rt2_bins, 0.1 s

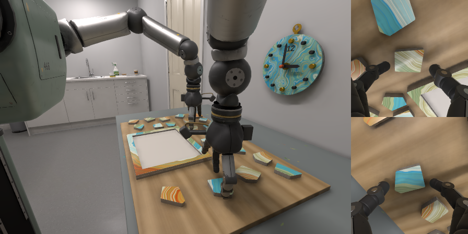R 475 -248 49, 0 0 -100, 38 93 0, 63, tips 0 -41 145, 23 103 129, 0 39 146, -23 103 129. L 586 108 50, 0 1 -100, -57 -82 0, 62, tips 0 41 145, 23 -101 131, 0 -38 147, -23 -101 131. Base. Camera 268 -501 305, 34 89 -31, 93 -36 -2

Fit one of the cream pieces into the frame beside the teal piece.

0 128 128 124 128 128 128 128 128 128 128 128 128 128 128 128 128 128 128 128 128 128 128 128 128 128 130 128 128 128 128 128 128 128 128 128 128 128 128 128 128 128
